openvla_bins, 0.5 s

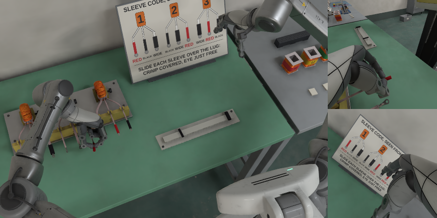R 209 -217 1215, -6 53 85, -49 -76 44, 104, tips 9 -10 133, 25 112 135, 7 113 135, -11 113 131. L -233 125 1258, 5 87 49, -97 16 -18, 0, tips 18 -43 123, 20 -59 124, 7 -47 72, -11 -45 63. Base. Camera 1211, 6 -53 -85

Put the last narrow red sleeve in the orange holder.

128 128 128 128 128 128 255 128 128 128 128 128 128 128 128 128 128 128 128 130 128 132 143 117 120 0 128 128 128 128 128 128 128 128 128 128 128 128 128 128 128
